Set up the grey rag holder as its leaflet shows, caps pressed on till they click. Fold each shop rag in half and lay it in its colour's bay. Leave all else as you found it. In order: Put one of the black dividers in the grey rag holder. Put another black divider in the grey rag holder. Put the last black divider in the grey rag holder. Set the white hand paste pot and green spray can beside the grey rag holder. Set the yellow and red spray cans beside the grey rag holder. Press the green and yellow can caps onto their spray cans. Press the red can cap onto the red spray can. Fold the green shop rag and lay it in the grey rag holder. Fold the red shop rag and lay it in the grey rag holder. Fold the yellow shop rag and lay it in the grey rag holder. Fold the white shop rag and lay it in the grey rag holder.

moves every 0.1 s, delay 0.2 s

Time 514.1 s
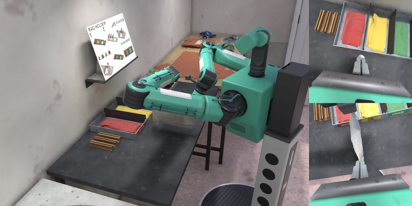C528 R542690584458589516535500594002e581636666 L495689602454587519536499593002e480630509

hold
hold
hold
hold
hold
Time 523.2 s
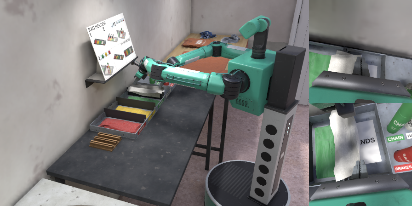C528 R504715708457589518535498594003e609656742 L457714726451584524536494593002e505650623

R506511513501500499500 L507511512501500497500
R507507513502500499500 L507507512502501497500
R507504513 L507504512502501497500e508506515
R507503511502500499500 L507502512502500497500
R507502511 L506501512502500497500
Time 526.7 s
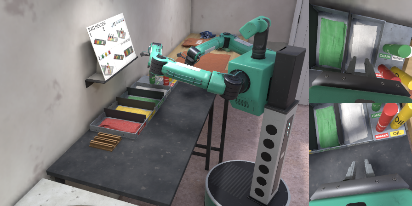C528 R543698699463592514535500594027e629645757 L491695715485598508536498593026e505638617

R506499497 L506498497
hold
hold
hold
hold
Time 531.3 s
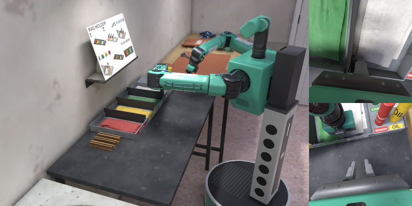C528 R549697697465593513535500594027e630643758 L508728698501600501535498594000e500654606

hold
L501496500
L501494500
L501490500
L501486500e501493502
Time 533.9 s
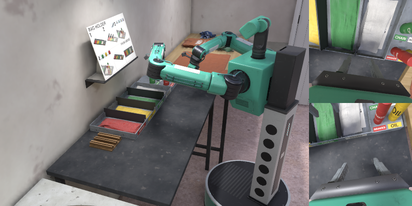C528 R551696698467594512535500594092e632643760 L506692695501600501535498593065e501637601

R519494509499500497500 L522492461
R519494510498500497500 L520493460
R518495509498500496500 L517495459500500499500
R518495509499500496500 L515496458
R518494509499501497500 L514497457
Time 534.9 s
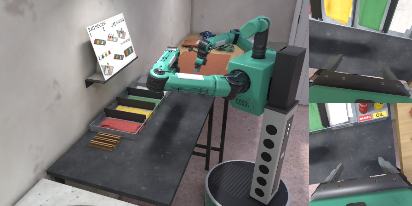C528 R569691709478597508535500594110e649642767 L525687653500600502536498593110e502637562

R513496506500500498500 L511498468
R509497504499500498500 L508498477
R505498503 L505498486
R503499501
hold
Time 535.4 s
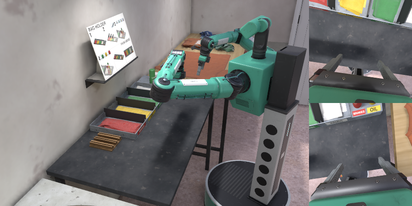C528 R576689713483598506535500594110e656641770 L531686634500600502536498593110e507642545

hold
L502499499
hold
hold
hold
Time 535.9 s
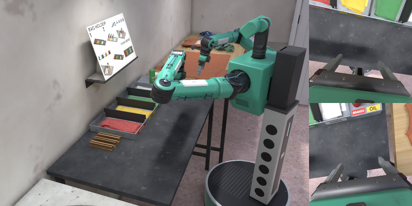C528 R577689713484598506535500594110e656642770 L532686633501600501535499593110e507642544

hold
hold
hold
hold
hold
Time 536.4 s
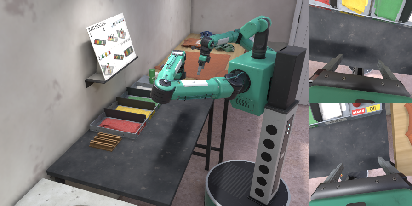C528 R577689713484598506535500594110e656641770 L532685633501600501535499593110e507642543

hold
hold
hold
hold
hold
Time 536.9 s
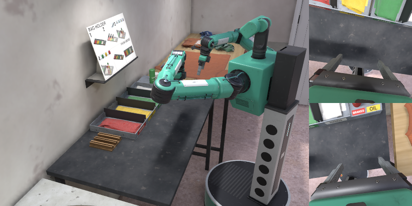C528 R577689713484598506535500594110e656641770 L532685633501600501535499593110e507642543

done
